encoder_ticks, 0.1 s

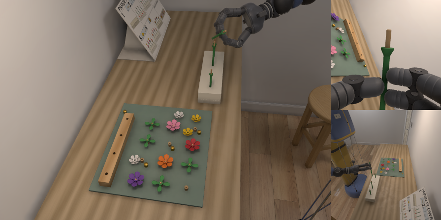R joints 41 83 -90 120 23 11 99, 634 -337 263, 69 70 -21, 57 -34 75, 1, tips 0 -14 158, 15 10 160, -15 9 160. Torso joints 914. Base. Camera 427 575 817, 31 -63 -71, -92 -38 -6
2520,2998,1023,3413,2304,2176,3174,1,0,-14,158,15,10,160,-15,9,160,914,0,0,2048

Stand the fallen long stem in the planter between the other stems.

2487,2987,1015,3422,2382,2137,3247,0,0,-11,157,15,9,159,-15,5,158,914,0,0,2048
